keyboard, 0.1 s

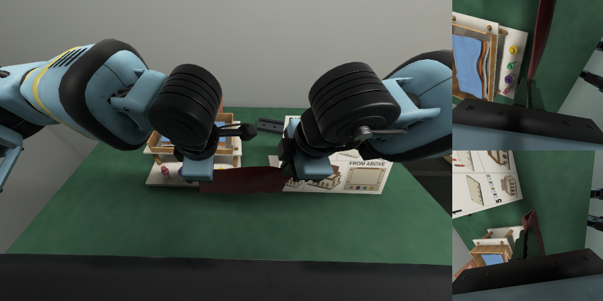R 146 300 212, 1 97 24, -1 24 -97, 4. L -47 300 211, -1 97 25, -1 25 -97, 6. Base. Camera 1371, 0 74 67, 100 0 0

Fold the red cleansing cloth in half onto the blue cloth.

R> x4
